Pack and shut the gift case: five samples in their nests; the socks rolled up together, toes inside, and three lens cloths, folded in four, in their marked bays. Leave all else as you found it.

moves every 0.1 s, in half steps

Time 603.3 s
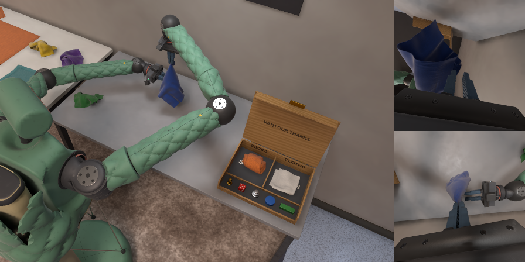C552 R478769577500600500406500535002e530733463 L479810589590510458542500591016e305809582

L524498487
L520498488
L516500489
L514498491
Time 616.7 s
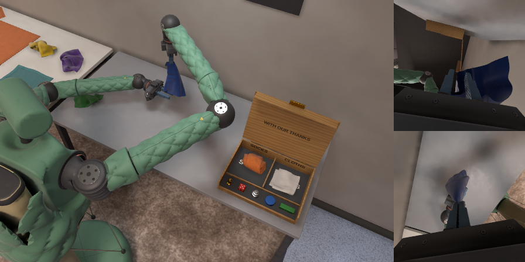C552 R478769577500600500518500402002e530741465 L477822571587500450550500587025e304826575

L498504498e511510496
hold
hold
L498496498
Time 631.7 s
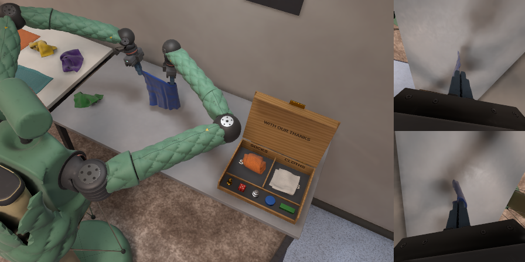C552 R479795567500600500496500400002e537751455 L437796585526596488542500591001e300711576

R507498515500462500500 L509498514
R507500513500462498500 L507500515500500502500
R507498513500462500500e492504520 L507498515503500504500
R505500513500462500500 L507498515503498505500
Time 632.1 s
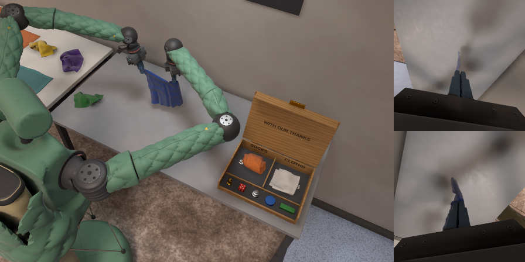C552 R482796571500600499527500404002e536752457 L439797589525596488542500591001e303712576

R505498513502462500500 L507498513503498505500
R507500513502462500500 L507498515503500505500
R507498515500462500500 L507498515503500505500
R507498515500462498500 L507498515503500505500
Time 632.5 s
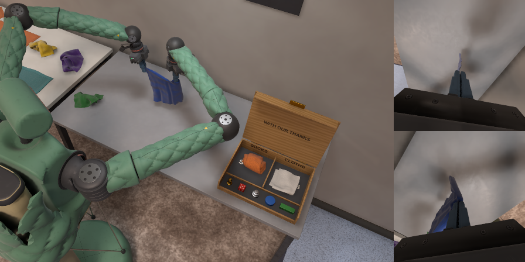C552 R483796574500600500552500415002e536752459 L441797592520597490542500591001e308711576

R505498515500462498500 L507498515503500504500
R507498515500462500500 L507500515503500504500
R507498513500462500500 L507498515503500505500
R507498513502462500500 L507498515503500505500
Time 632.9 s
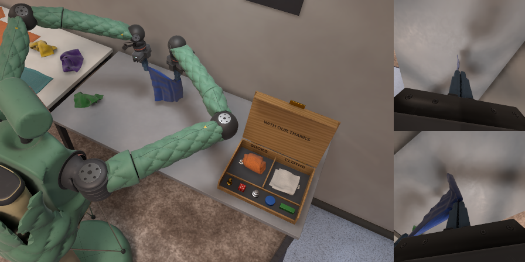C552 R486796577500600500573500432002e535753461 L443798596517598492542500591001e312711576

R507500513500462500500e490502520 L507498515503500505500
R505500513500464500500e490504520 L507498513
R505498513500468498500 L506498511503500504500
R502496510500474498500 L502498510503500504500
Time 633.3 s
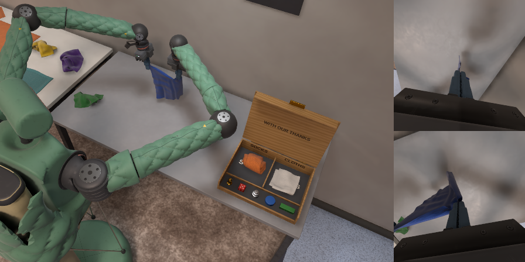C552 R487797580500600500588500452002e534753463 L446798599514599494542500591001e316711575

R501496506500482500500 L501498506
hold
L498496500
R498496498500498500500
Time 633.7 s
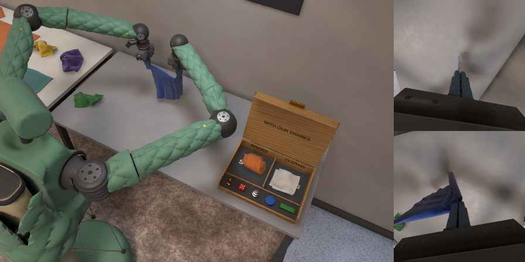C552 R488797581500600500590500457002e534754463 L446798599513599494542500591001e317711575

hold
hold
hold
hold
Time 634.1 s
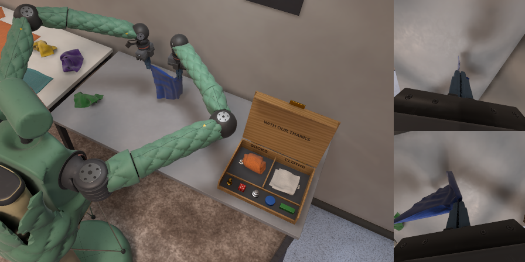C552 R488797581500600500591500458002e534754463 L446798599513599494542500591001e317711575

hold
hold
hold
hold
hold
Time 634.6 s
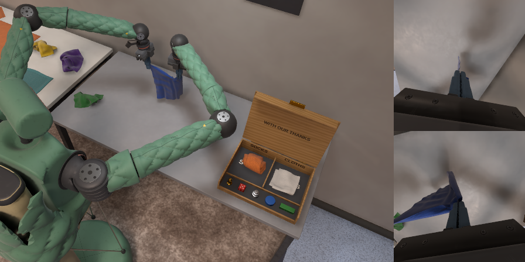C552 R488797581500600500591500458002e534754463 L446798599513599494542500591001e317711575

R495502495 L495502495
R492510489 L492508491504500501500
R490518482 L489516484506500501500e516500499
R487524476 L487520476509500502500e516496497
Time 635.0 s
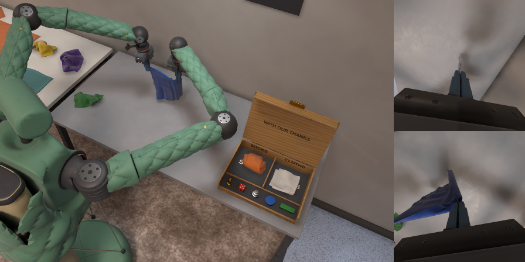C552 R487800579500600500591500458002e534755462 L445801597513599497542497591001e317710575

R486528470 L486522470511498502500
R481528467 L483526467511498502500
R481524467 L481524465510500498500
R481522465 L479520466509500496500
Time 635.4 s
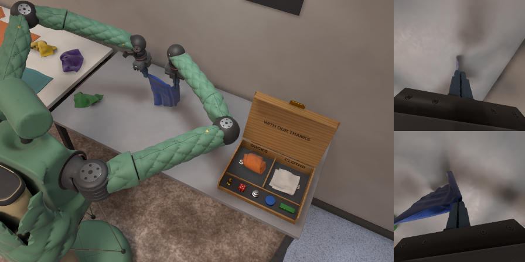C552 R484806572500600500591500458002e537758458 L442806591512599505542491590001e317706573

R480520463 L479518466509500496500
R480518461 L480518463509500496500
R482516461 L480516461507500496500e507494494
R480516463 L480516461507500496500
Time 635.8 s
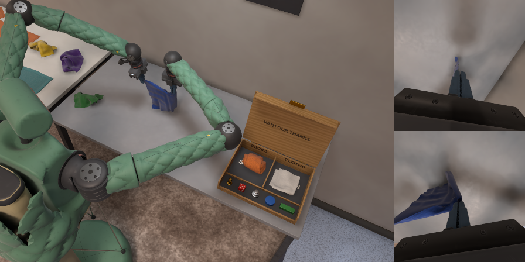C552 R480811564500600500591500458002e539760453 L438810583515598511541484590001e314702571

R480518461e504512491 L480518461508500498500
R480518463e504510491 L478520464506500499500
R481520465e504514491 L481520465505500497500
R481524465e503516493 L479522468507500496500
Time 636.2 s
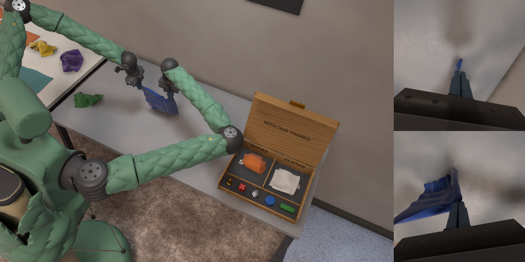C552 R477815558500600500591500458002e541762449 L435814577517598515541480589001e314698569

R483524465 L479524466507500496500e500522510
R483522465 L481522465507500496500e492538522
R483524465 L481526467507500496500e498536519
R481524467 L481526467507500496500e508520511
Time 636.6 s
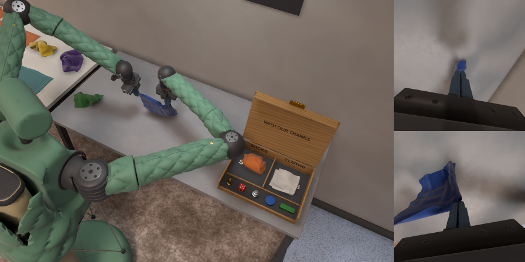C552 R473821550500600500591500458002e542764445 L431821569519596521541473587001e313701570

R483524467 L483524467505500497500e505528515
R485524466 L483526467505500497500e499546525
R483526469 L481526469505500497500e502542522
R481526469 L481526469507500496500
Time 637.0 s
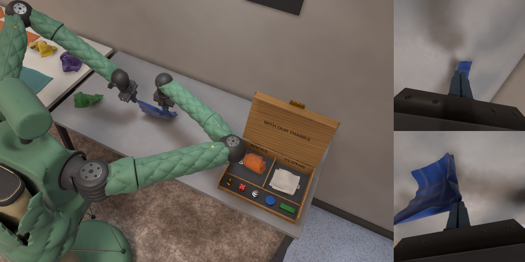C552 R471826544500600500591500458002e543767441 L428826563521595524540469586001e312706573

R483526467 L483526467507500496500
R485526466 L483528467507500496500
R485528468 L483528469505500497500
R481528469 L481528469505500497500
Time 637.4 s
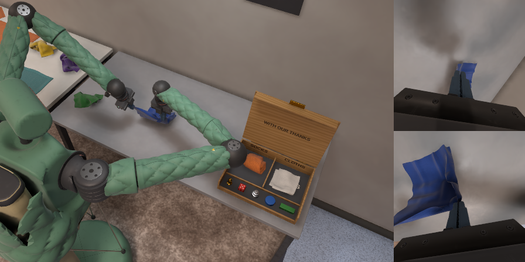C552 R468833537500600500591500458002e544770438 L425832557523593528539464585001e314708574

R481528469 L481528469505498497500e522520506
R483528467e502510491 L481528469507498496500
R485528468e502512491 L483528469508500498500
R485526468e501512494 L483528469506500499500
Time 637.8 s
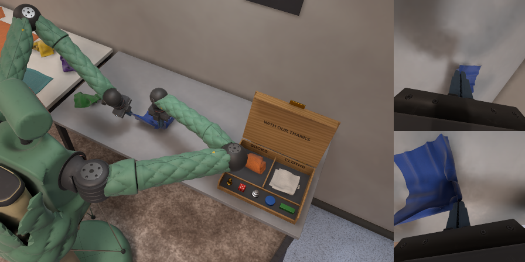C552 R464840530500600500591500458002e545772435 L421839550525591533538459583001e318711575

R483528469e501518494 L483530469505500497500
R483528469 L483530469505500497500
R484528471 L481528469505500497500
R483530469 L481528469507500496500
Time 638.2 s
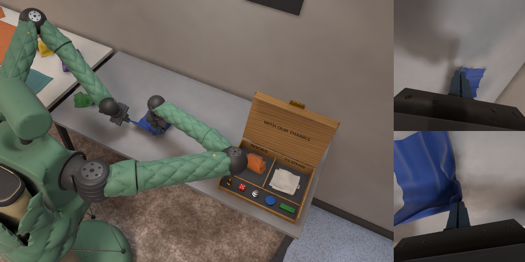C552 R462846525500600500591500458002e545775433 L419845544527589536537456582001e321717577

R483530469 L483530469507500496500
R484528471 L484530471506500499500e530534508
R483528469 L484530471506500499500e530534508
R483530469 L483528469507500496500e528538508
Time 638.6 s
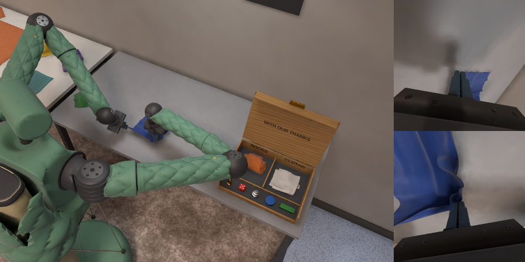C552 R458853518500600500591500458002e546778430 L415853538529587541536451579001e326723579

R486528470 L484528471507500496500e526540509
R487524474 L485526475505500497500e524538507
R488516480 L488518480
R491512486 L491512486502500500500
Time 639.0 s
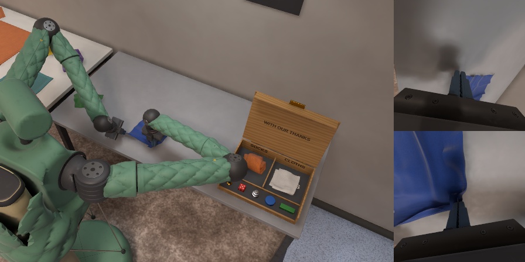C552 R456858514500600500591500458002e546781429 L413857533530585543536448578001e331730580

L494504493502500500500
hold
L498498498
R498498498
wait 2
R498498498500500500513 L498498498500500500513
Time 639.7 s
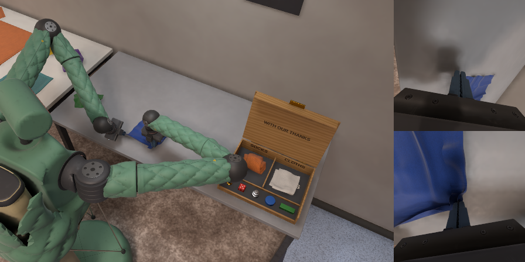C552 R456859513500600500591500458002e546781428 L413858532530585544536447577001e332732580

hold
hold
hold
R498494498500500498503 L495496497500500500505
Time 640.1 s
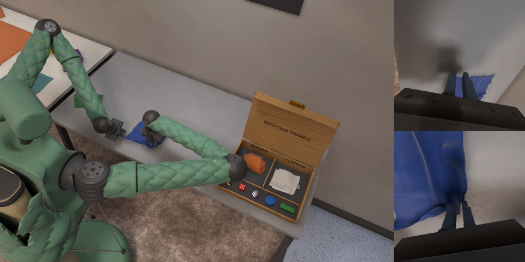C552 R456859513499600500591500458015e546781428 L413858532530585544536447577014e332732580

R498490498 L494496491
R498482498 L490494484
R498474500 L487492476
R498464500 L483484469e509496496
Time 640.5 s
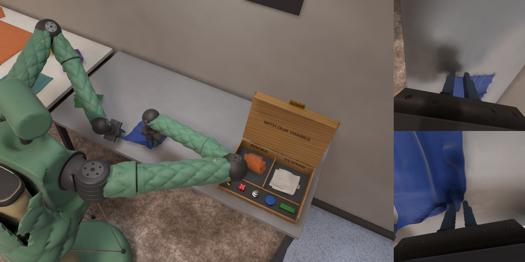C552 R456856513500600500591500458018e546780428 L411858529530585544536447577019e333732580

R498458498 L483474465e509488494
R498454498 L483462467e504478491
R498454498 L486454472e496470491
R498462500 L488460482e491472494
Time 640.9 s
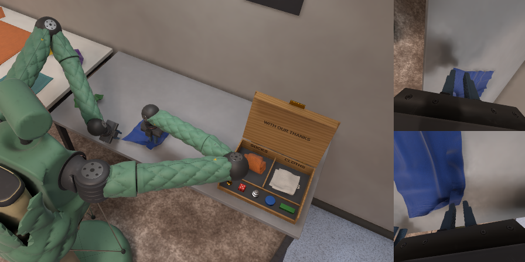C552 R456847513500600500591500458018e546776428 L408851523530585544536447577019e334727579

R498478500 L492478491e495486495
hold
hold
R498498498
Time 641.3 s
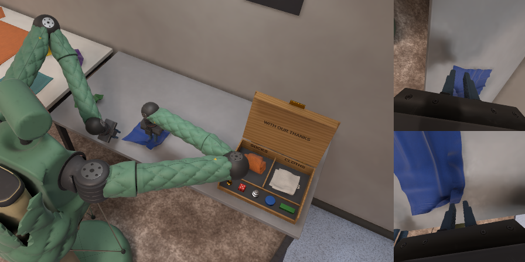C552 R456845513500600500591500458018e546775428 L408848522530585544536447577019e333725578

hold
hold
hold
hold
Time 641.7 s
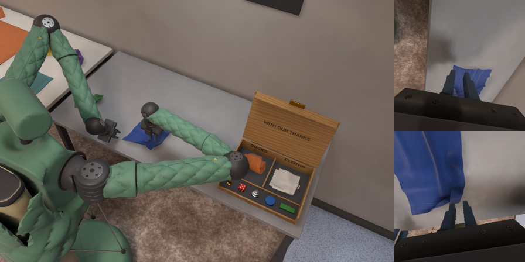C552 R456845513500600500591500458018e546775427 L408848522530585544536447577019e333725578

R500490502500500500507 L496492503496500501500
R503480505498500500521 L492486510488500502500
R506466511 L487478517480500504500
R508458517496500503534 L482472522475502507500
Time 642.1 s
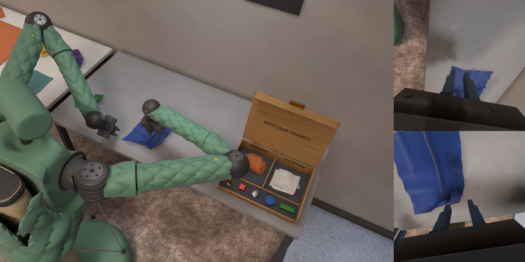C552 R457841514500600499591500458049e546774428 L406845524528589535537456582019e325722579

R510452518496500503500e500478508 L479464527469502508500e403456494
R512448518494500501516 L479462527467502509500e406454489
R514446520494500501500 L481460528465502509500e408466490
R514448520495500503513 L481462528467502509500e408496499
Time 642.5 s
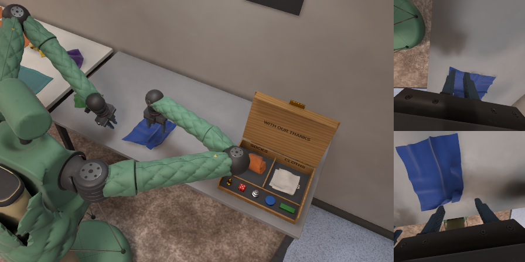C552 R460830518498600495591500458081e546769429 L403838531522597513541479589019e305713577

R514452518 L481462526469502508500e416510501
R510456516496500501506 L480468522471500508500
R507464513 L487472517477500507500
R504476509498500500500 L490480510484502503500
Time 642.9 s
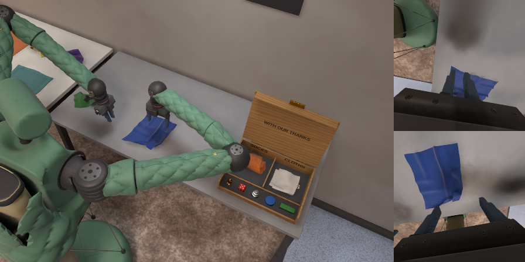C552 R463823522497600492591500458090e546765430 L400832535517598494542498591019e289714576

R500488502 L495490503492502502500
hold
R498496498 L498498498
hold
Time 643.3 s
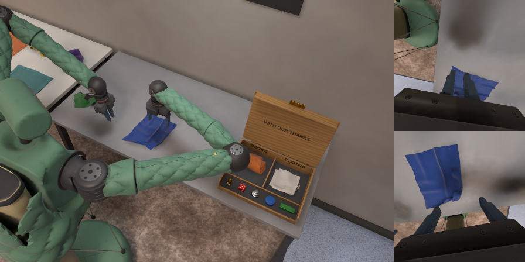C552 R463822522496600492591500458090e546765430 L399831536516598492542500591019e287715577

hold
hold
R498496500 L498500498
L498500498
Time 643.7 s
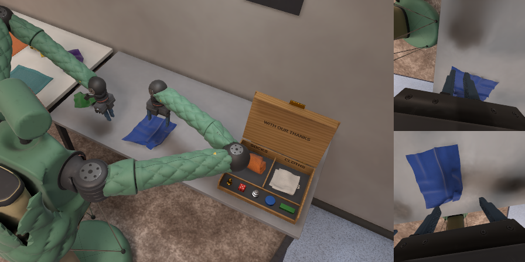C552 R463822522496600492591500458090e546765430 L399831536516598492542500591019e287715577

hold
hold
R498500502500506500500 L504502501500500498505
R501502504500514500500 L511504506499500496516
R504506507500522500500 L522508510496502493500e510524510
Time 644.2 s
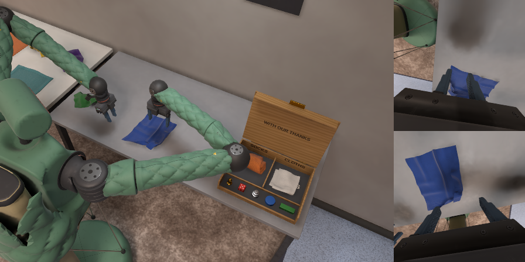C552 R464822523496600492588500452090e546765430 L401832536518598492542500591035e287716577

R504510509500528500503 L531512512494502489512e511528512
R506512509500532500500 L535514513493502487500e510540516
R506510509500534498505 L538514515495502487512
R506510511502536498500 L538514515495504487500
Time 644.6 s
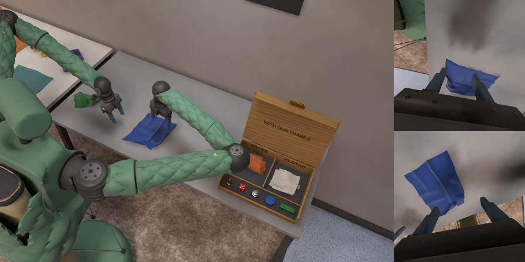C552 R465825525495600493574499433095e546766430 L409836540526596487544500590059e289722580

R506512511502536498500 L538514515493504487512
R508512511502536500500 L538514515493502487500
R506512511500536500500 L538516515493502487512
R506514511500536500500e498504511 L537514513495502485500
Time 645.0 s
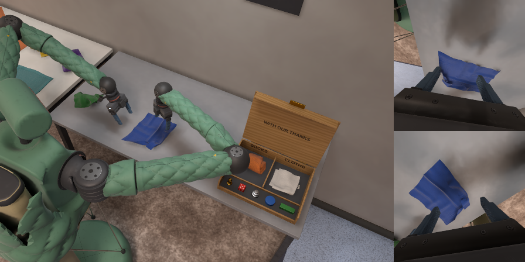C552 R467829528493600495554500416095e546768429 L418840543534592481546501589083e290730583

R504514511500536498504 L533514514495502485512
R502514510502534498500 L531514510493502487500
R502516510502536500500 L531514510493502487505e511546512
R504518509502536500500 L528516508496502489500
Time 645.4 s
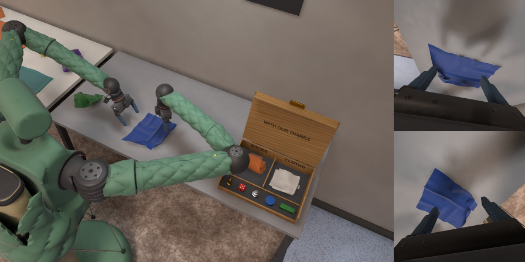C552 R469833530493600498530500405099e546769430 L425843546542588477548500588100e291738585

R502520510500534500500 L526516509498502492500
R500524510500536500500 L524518505
R500526510500536500500 L520516508
R500526508500536500500 L517516505
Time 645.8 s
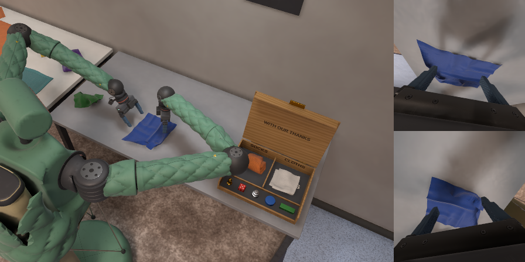C552 R469838533493600499505500400099e546772430 L430847547544587476548500588100e295743586

R498528509500536500500 L517518503500500500503
R496528509500536498500 L515518503
R496530509500536498500e496512519 L513518501
R496532509502536500500 L513518501e523520503
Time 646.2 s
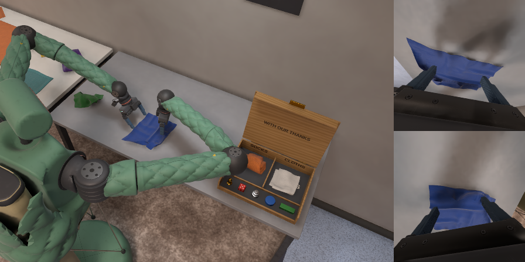C552 R469845535493600501479499402099e546774432 L434852548544587476548500588103e299746587

R496530509502536500500 L513518501
R497528507500532500500 L512514500
R497526507500530500500 L510516498
R497518507500524500500 L506510501
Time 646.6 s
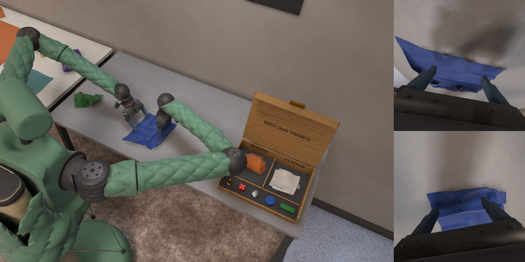C552 R469851537493600503457500410099e545777433 L436855548544587476548500588103e303748587

R497512505500516500500 L504504501
L500500500
hold
L498498498
hold
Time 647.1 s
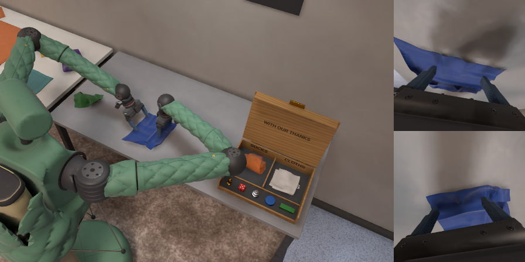C552 R469853537493600503453499412099e545778434 L437856549544587476548500588103e304749587

hold
hold
hold
L497496496
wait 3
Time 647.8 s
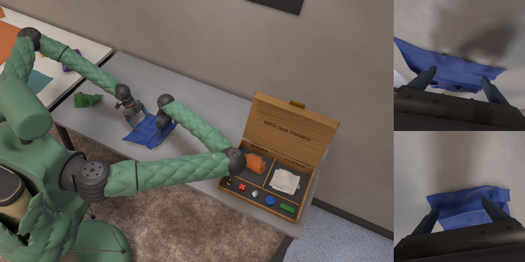C552 R469853537493600503453499412099e545778434 L437856548544587476548500588103e304749587

R498502498 L500500498
R498506498 L500502498
R498510498 L498504498
R498510498 L498506498
